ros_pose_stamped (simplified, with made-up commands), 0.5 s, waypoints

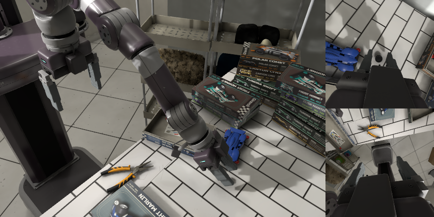R 414 -10 283, 0 0 -100, 0 -100 0, 94. L 723 208 35, 59 23 -77, 36 -93 0, 42. Camera 893 -230 670, -51 54 -67, 73 68 -1
right_pose: {position: {x: 0.4142, y: -0.0102, z: 0.2827}, orientation: {x: 1.000, y: 0.000, z: -0.001, w: 0.001}}
right_gripper: {position: 0.0940}
left_pose: {position: {x: 0.7226, y: 0.2078, z: 0.0352}, orientation: {x: -0.925, y: -0.173, z: -0.332, w: 0.063}}
left_gripper: {position: 0.0418}

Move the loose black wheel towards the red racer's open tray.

right_pose: {position: {x: 0.4138, y: -0.0100, z: 0.2828}, orientation: {x: 1.000, y: 0.000, z: 0.000, w: 0.000}}
left_pose: {position: {x: 0.7236, y: 0.2069, z: 0.0230}, orientation: {x: -0.925, y: -0.173, z: -0.334, w: 0.062}}
